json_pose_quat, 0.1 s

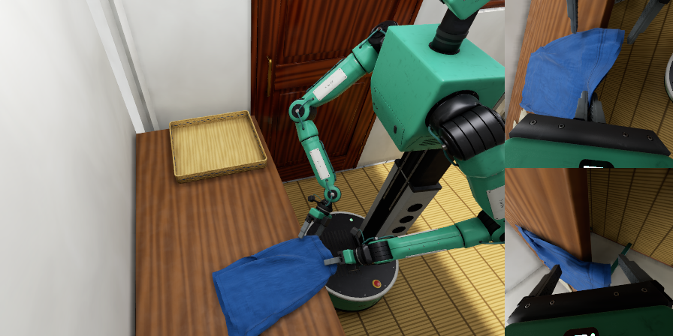R 368 150 802, 52 53 -67, -70 -19 -69, 108. L 326 281 822, 72 -20 -67, -70 -19 -69, 5. Base. Camera 693 741 1944, -9 -66 -75, -99 12 1
{"right": {"position": [0.368, 0.150, 0.802], "rotation": [0.399, -0.768, 0.495, -0.079], "gripper": 0.108}, "left": {"position": [0.326, 0.281, 0.822], "rotation": [0.183, -0.679, 0.611, -0.363], "gripper": 0.005}, "base": [0.000, 0.000, 0.000]}

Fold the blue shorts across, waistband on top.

{"right": {"position": [0.372, 0.160, 0.799], "rotation": [0.400, -0.767, 0.495, -0.079]}, "left": {"rotation": [0.182, -0.680, 0.611, -0.363], "gripper": 0.000}}
